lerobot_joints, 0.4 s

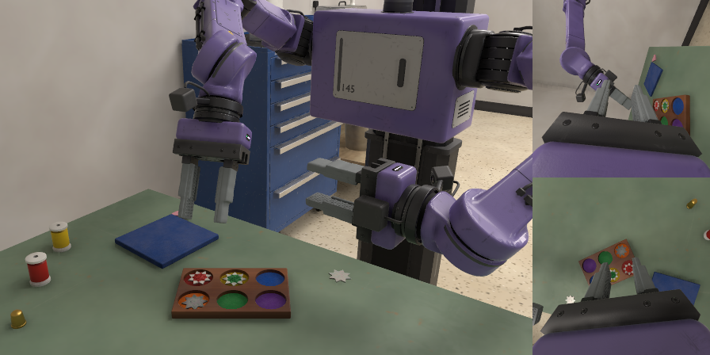R joints 115 0 53 61 102 55 13, 672 44 919, 44 21 -87, 43 -90 0, 40. L joints 103 49 50 77 50 -84 -3, 568 160 960, 0 -100 0, 0 0 -100, 40. Torso joints 656. Camera 1074 488 1211, -71 -59 -38, -64 77 1
{"right_j1.pos": 114.7, "right_j2.pos": -0.1, "right_j3.pos": 52.9, "right_j4.pos": 61.1, "right_j5.pos": 102.5, "right_j6.pos": 55.2, "right_j7.pos": 13.4, "right_grip.pos": 42, "left_j1.pos": 103.3, "left_j2.pos": 49.4, "left_j3.pos": 50.5, "left_j4.pos": 77.5, "left_j5.pos": 50.2, "left_j6.pos": -84.5, "left_j7.pos": -3.3, "left_grip.pos": 42, "t1.pos": 656.5}

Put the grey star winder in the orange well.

{"done": true}
